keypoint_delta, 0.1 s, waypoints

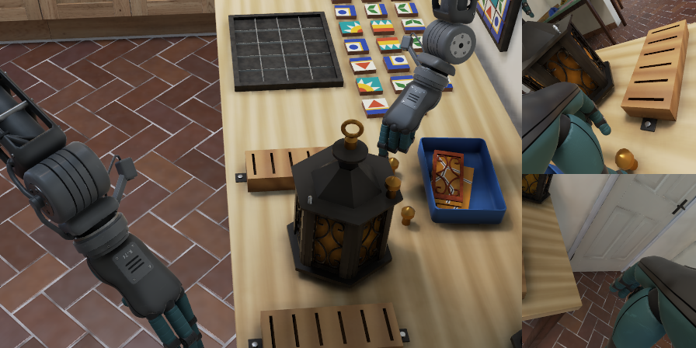R -125 747 511, 1 100 0, 77 -1 -63, 96, tips 15 -12 123, 21 106 124, 4 106 125, -13 107 122. L 259 887 1002, 0 100 -1, 66 1 75, 31, tips 15 -15 124, 15 -78 125, 7 -43 74, -10 -40 66. Base. Camera 1752, 0 69 72, 100 0 0

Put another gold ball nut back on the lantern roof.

R500500500 L500534498492500491508500509t500492500i500508500m500500500r500500500 B500500500
